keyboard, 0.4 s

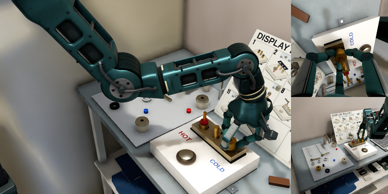R 203 604 614, -25 97 6, -94 -26 22, 31, tips 0 -22 152, 22 13 152, -21 12 153. Base. Camera 693, -2 59 80, 100 4 0

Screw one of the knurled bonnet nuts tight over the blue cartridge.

> a1 s1 e49 x17 thumb 0 8 -4 index -10 -6 -5 middle 10 -6 -6
